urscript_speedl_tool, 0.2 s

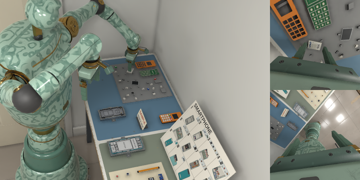R -105 955 998, -1 100 0, -31 0 -95, 110. L 80 1423 1697, 0 100 0, -32 0 -95, 54. Base. Camera 1465, 5 69 72, 100 -7 0

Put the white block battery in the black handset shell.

speedl(in_tool([0.000, 0.000, 0.000, 0.00, 0.00, 0.00]), a=5) # right
rq_move(0) # right
speedl(in_tool([0.001, -0.001, 0.053, 0.00, 0.00, 0.00]), a=5) # left
rq_move(131) # left
set_base([0.000, 0.000, 0.00])
